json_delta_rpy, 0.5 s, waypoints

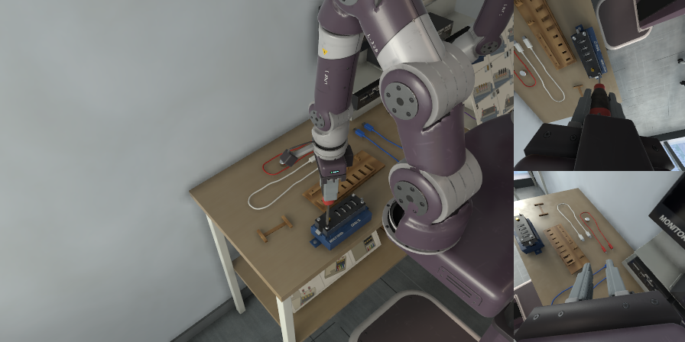R 409 -191 218, 52 53 -67, 84 -45 29, 26. L 287 191 214, 1 0 -100, -86 51 -1, 30. Base. Camera -156 618 940, 60 -34 -73, -59 -80 -11

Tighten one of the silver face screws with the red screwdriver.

{"right": {"position": {"x": -0.2, "y": -0.1, "z": 0.2}}, "left": {"position": {"x": 0.1, "y": -0.5, "z": 5.9}, "rotation": {"roll": 0.1, "pitch": 0.0, "yaw": 49.1}, "grip": 0.00}}
